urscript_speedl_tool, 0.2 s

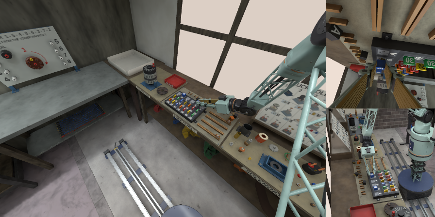R 306 657 660, -60 51 62, -72 0 -70, 26. Base. Camera 711, 0 74 67, 100 0 0

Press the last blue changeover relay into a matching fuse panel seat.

speedl(in_tool([0.033, -0.001, 0.022, 0.00, 0.00, 0.00]), a=5)
rq_move(255)
set_base([0.000, 0.000, 0.00])
